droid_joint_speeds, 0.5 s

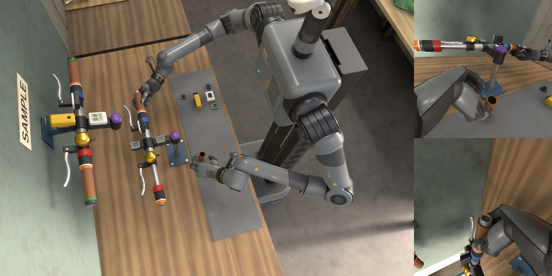R joints 6 46 -21 91 128 -28 51, 590 -193 1018, 32 90 30, 71 -2 -70, 22, tips 20 27 123, 25 65 124, 6 65 123, -14 43 56. L joints -25 39 -24 130 44 -36 32, 380 100 962, -7 -70 -71, -99 10 0, 44, tips 17 -16 123, 26 -77 124, 6 -77 124, -13 -40 67. Torso joints 819. Base. Camera 519 541 2210, -13 -39 -91, -97 25 3

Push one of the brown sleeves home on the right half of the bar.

[0.01, 0.00, -0.02, 0.01, -0.01, 0.02, 0.01, 0.92, -0.004, -0.001, 0.000, 0.000, 0.000, 0.000, 0.000, 0.000, 0.000, 0.000, 0.000, 0.000, 0.00, 0.01, 0.01, 0.00, 0.02, 0.01, -0.01, 0.54, 0.000, 0.000, 0.000, 0.000, 0.000, 0.000, 0.000, 0.000, 0.000, 0.000, 0.000, 0.000, 0.000, 0.000, 0.000, -0.002]
